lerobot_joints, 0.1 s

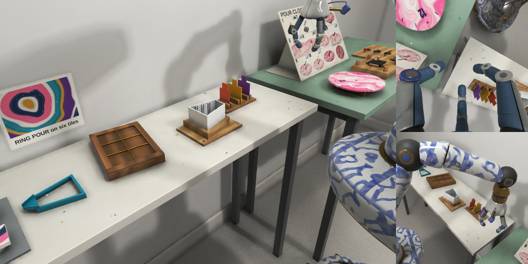R joints -13 27 -40 86 18 74 -126, 525 -126 202, 0 0 -100, -13 99 0, 58, tips 0 -45 147, 28 16 147, -28 17 147. Torso joints 515. Base. Camera -187 724 492, 75 -42 -51, -50 -86 -4
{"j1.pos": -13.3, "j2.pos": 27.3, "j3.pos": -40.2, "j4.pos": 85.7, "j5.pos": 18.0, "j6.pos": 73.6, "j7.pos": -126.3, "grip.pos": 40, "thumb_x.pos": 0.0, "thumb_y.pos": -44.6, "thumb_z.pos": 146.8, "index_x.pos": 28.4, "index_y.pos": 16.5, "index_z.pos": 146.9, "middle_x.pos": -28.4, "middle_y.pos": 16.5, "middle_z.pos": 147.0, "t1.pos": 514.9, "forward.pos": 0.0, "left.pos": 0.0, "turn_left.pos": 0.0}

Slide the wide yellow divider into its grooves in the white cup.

{"j1.pos": -9.8, "j2.pos": 33.4, "j3.pos": -37.7, "j4.pos": 78.6, "j5.pos": 20.6, "j6.pos": 74.2, "j7.pos": -127.7, "grip.pos": 25, "thumb_x.pos": 0.0, "thumb_y.pos": -32.6, "thumb_z.pos": 146.8, "index_x.pos": 17.4, "index_y.pos": 10.5, "index_z.pos": 147.0, "middle_x.pos": -17.4, "middle_y.pos": 10.5, "middle_z.pos": 147.0, "t1.pos": 514.9, "forward.pos": 0.0, "left.pos": 0.0, "turn_left.pos": 0.0}
